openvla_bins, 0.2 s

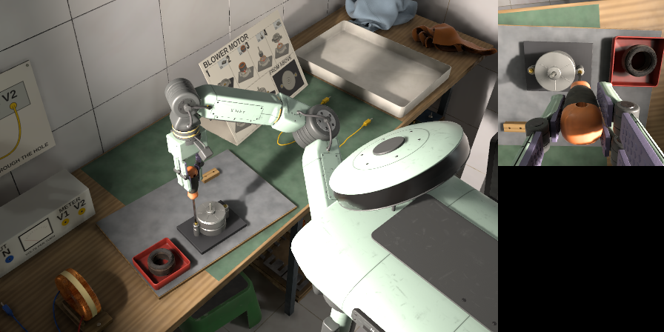R -145 29 1471, 2 74 67, -75 45 -48, 31. Base. Camera 2148, 0 -72 -70

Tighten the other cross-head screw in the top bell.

128 129 128 127 128 128 0 128 128 128
